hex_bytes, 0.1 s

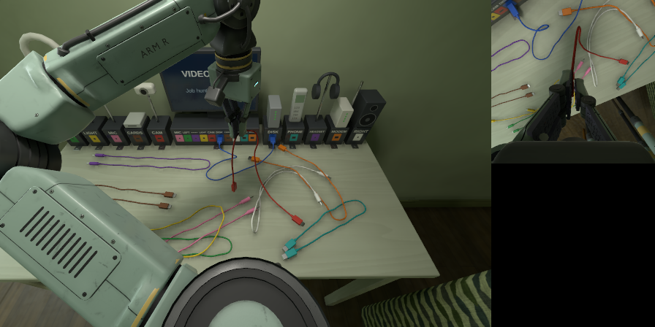R -14 317 376, 4 100 2, 89 -3 -46, 3. Base. Head 0 50. Camera 574, 0 76 65, 100 0 0

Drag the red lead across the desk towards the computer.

7FD6F28F780B7E6806FFF800800800800800
